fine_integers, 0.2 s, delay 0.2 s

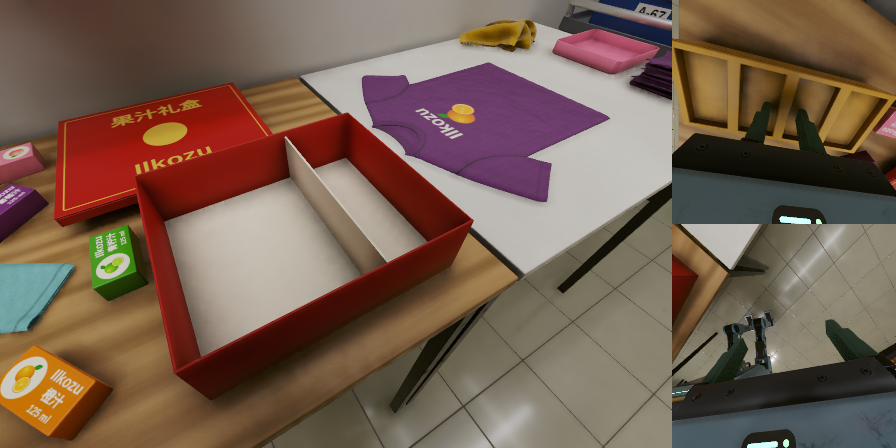R 335 -356 241, 0 0 -100, 0 -100 0, 110. L 460 725 62, 0 0 -100, 70 -72 0, 36. Base. Head 3 49. Camera 224 4 339, 66 3 -75, 5 -100 0
33492,-35601,24099,-31413,-4,1,11000,46009,72513,6226,29065,11826,46,3553,0,0,0,514,8497

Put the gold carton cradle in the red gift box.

33496,-35589,24101,-31414,-5,2,11000,46230,72785,5713,29071,11818,55,3553,-11,9,1,512,8491
